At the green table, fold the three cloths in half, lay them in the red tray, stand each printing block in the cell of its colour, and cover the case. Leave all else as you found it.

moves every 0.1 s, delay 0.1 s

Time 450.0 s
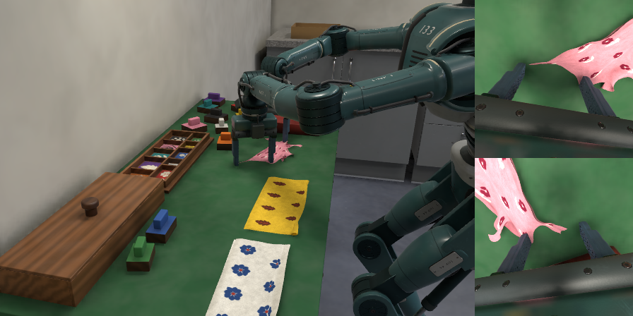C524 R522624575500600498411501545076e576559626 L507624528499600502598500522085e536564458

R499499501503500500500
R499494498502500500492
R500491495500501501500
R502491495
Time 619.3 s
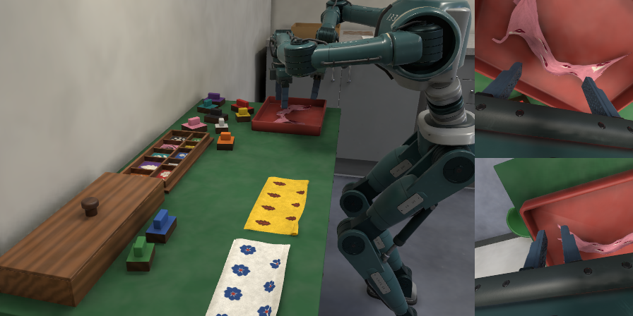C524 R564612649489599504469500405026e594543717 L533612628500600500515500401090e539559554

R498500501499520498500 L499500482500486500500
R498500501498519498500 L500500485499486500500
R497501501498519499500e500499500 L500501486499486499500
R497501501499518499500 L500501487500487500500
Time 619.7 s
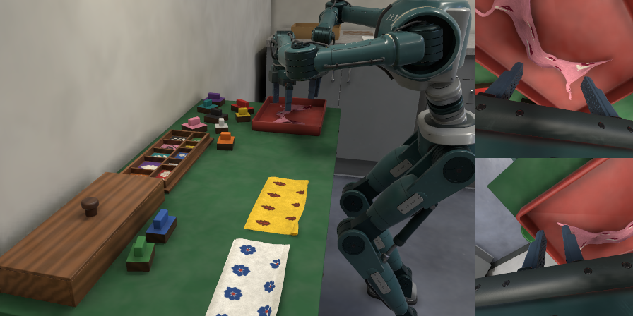C524 R563612649493600504443499418025e593543716 L533612620499600500536500407090e539559546

R497500500499517499503 L500500487500488500500
R497500500499516499500 L501500488500489500500
R498501501499516499500 L502500489500489499503
R497501501498516499500 L502501490500489500500
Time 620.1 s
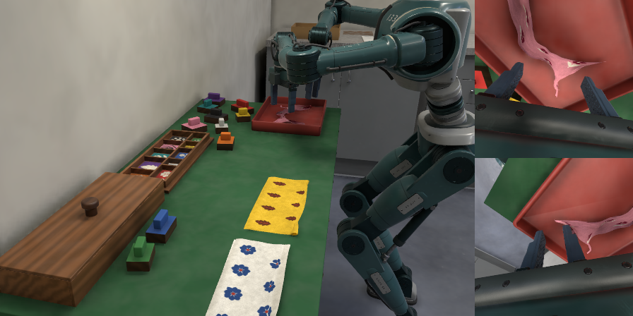C524 R562612649495600504424499435028e592543716 L533612615500600501552501414090e539560540

R497501501498516499500 L501501490499488500497
R497501501499516499500 L502501491499488500500
R497500501499517499500 L502500491500488500500
R497500501499518499505 L502500491500488500500
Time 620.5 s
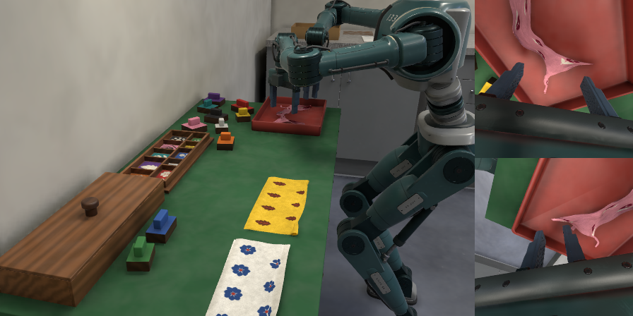C524 R561612650498600503411499454028e592544716 L534612611500600500566500425089e539561537

R497501501498518499504 L502501492500487499500
R497501501498519499500 L502501492500486499500
R496501501499519499500 L502501493500486500500
R496501500499519499500e499498499 L502501494500487500503
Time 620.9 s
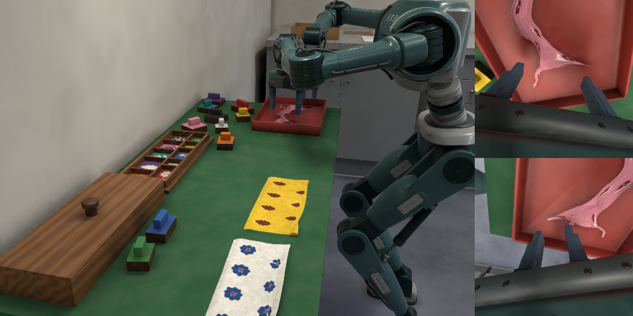C524 R560612650499600500402499480032e593546716 L535612607500600500579500439089e540562533

R497502500500520499500 L501501494500488500500
R497503501500520500504 L501501494500489500497
R497504500500519500500 L502502495499489500500
R497503500500517500500 L502502496499489500500
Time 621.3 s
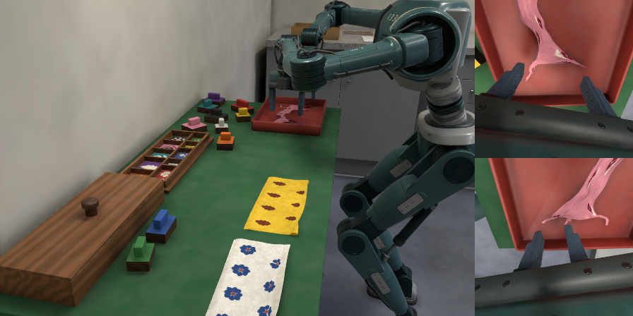C524 R558614650500600500400500509036e592545716 L535613605500600501589500454088e541562530

R497503500500516500500 L501502497500490500500
R497503500500515500500 L501502497500491500500e501499496
R498503500500514500500 L501502498500492500500
R498503500500512500500 L501502499500493500500
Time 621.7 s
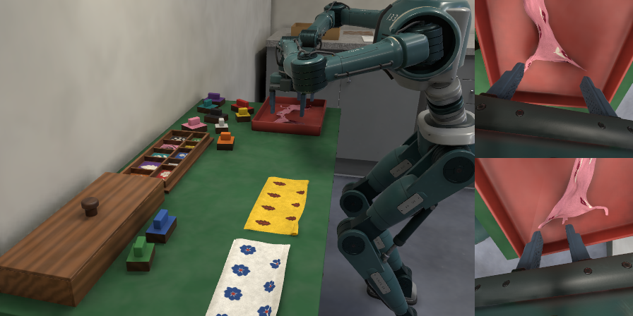C524 R557615650500600500405500532036e592546715 L536614604500600500595500467088e541563529

R498503500500510500500 L501502499500494500503
R498502500500509500500 L501501499500495500500
R499502499500508500500 L501501499500496500496
R500501499500505500500 L501501500500497500500
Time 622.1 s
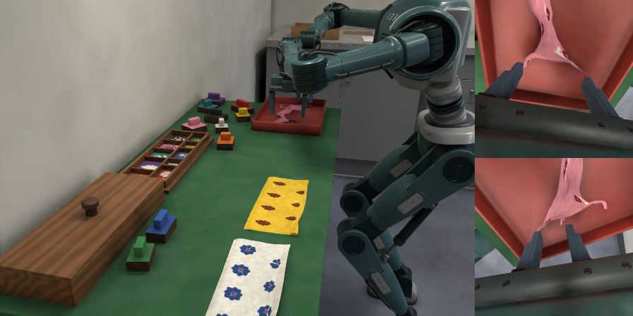C524 R556616650500600500411500546036e591547715 L536614603500600500597500475091e541563528

R500501500
L500500500
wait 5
R500499500
hold
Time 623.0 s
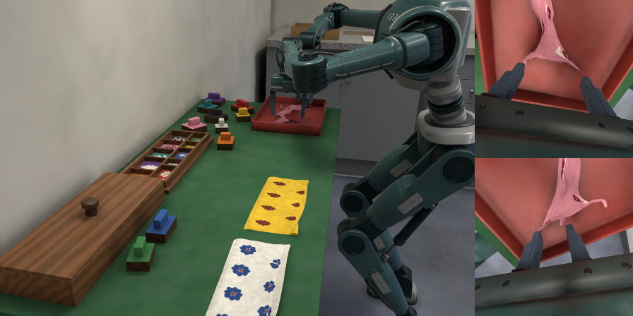C524 R556616650500600500412500548036e591548715 L536615603500600500597500477087e542563528

hold
hold
R500501499500501500497 L500503501500498500503
R500503499500501500493 L499506503500496500496
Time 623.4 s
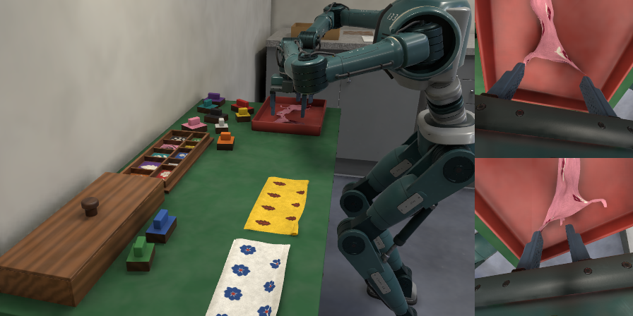C524 R556616650500600500412500548036e591547715 L536615603500600500597500477087e542563528

R500506499500501500500 L499509504500494500500
R500507499500502500500 L499510503500493500500
R500508499 L500510501500494500500
R500509500500501500500 L500510501
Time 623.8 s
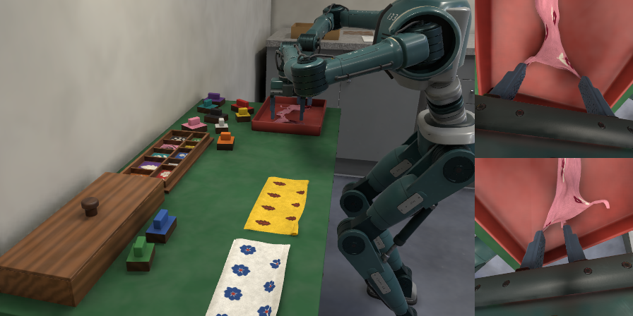C524 R556618650500600500414500550029e591548715 L536618604500600500599500486083e542565529

R500509500 L500510501500499500500
R500507500500500500503 L500508500
R500504500
R500502500500500500496
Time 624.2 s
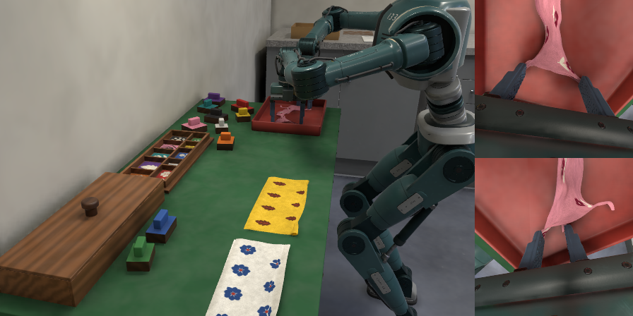C524 R556622650500600500414500551032e590550714 L536622605500600500599500488083e542567530

L500501500
R500500500500500500496
hold
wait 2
R500503500 L500503500
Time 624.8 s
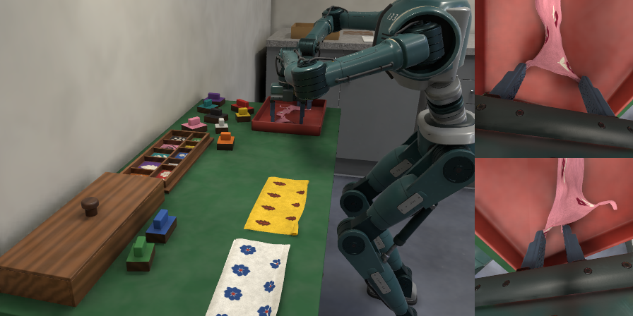C524 R556622650500600500414500551028e590551714 L536622605499600500599501488083e542567530

R500507500 L500505500
R500509500 L500507500
R500512500 L500509500
R500515500 L500511500
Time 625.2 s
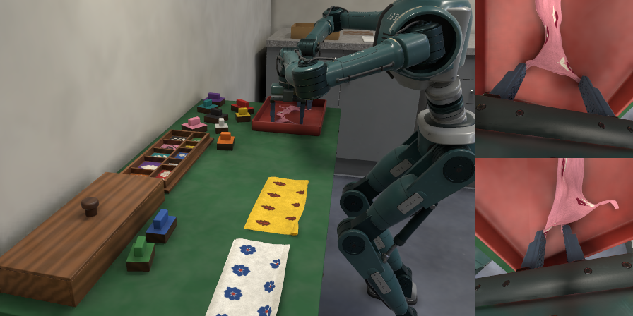C524 R556622650500600500414500551028e590551714 L536622605499600500599501488082e542567530

R500518500 L500513500
hold
R501519500
L500513500
hold
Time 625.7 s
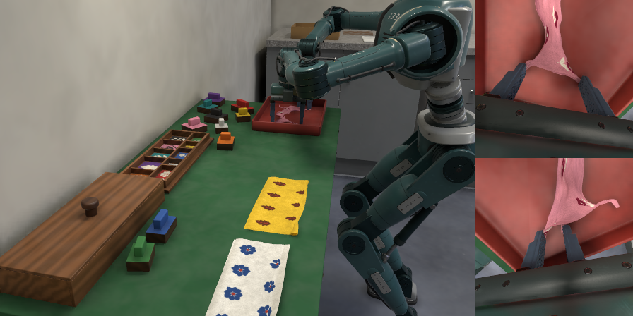C524 R556622650499600500414500551028e590551714 L536622605499600500599501488082e542568530

hold
hold
hold
hold
R501519501
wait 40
R500519502501499499506
R499519502501498499512
R497519503501497499500
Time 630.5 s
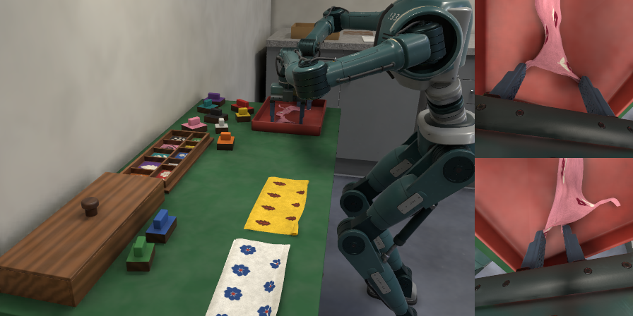C524 R556622650499600500414500550028e590551714 L536622604499600500599501488082e542568530

R499519501500497499509
R499519501500497499500
R500519501500498499506
R499519502501498499500
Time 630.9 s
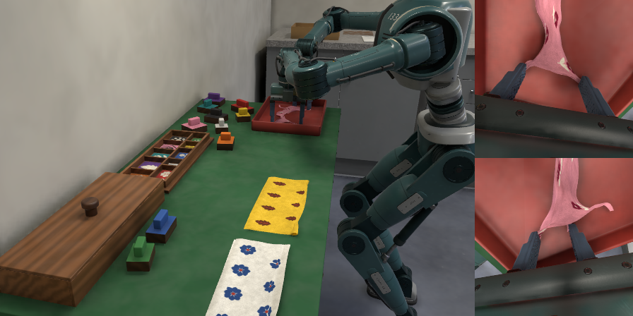C524 R554622650500600499412500547045e590551714 L536622604499600500599501488082e542568530

R499519502501498499507
R498519503
R499519502501499499507
R498519503501499499500
